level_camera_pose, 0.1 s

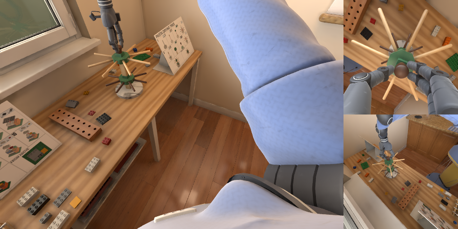R -291 379 800, 1 100 0, -6 0 100, 31, tips 0 -27 176, 15 25 178, -15 28 178. Base. Camera 684, 0 76 65, 100 0 0
R427595450501600500494500600031t500500500i500500500m500500500 B500500500

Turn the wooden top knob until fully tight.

R427595450501600500471500596041t500494500i500507500m500505500
